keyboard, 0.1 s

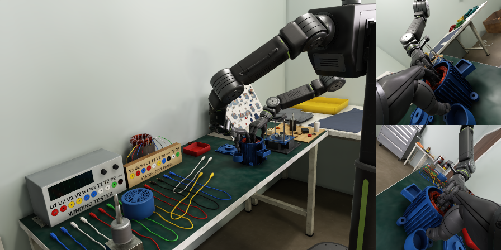R 294 534 1397, -21 97 -15, -78 -26 -57, 46, tips 13 10 104, 20 69 105, 5 68 105, -8 34 56, -18 33 50. L 218 535 1339, 21 97 15, -78 26 -57, 46, tips 13 -10 104, 20 -68 105, 5 -68 105, -8 -34 55, -18 -33 50. Base. Camera 627, -2 29 96, 100 8 0

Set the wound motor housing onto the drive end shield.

R> f1
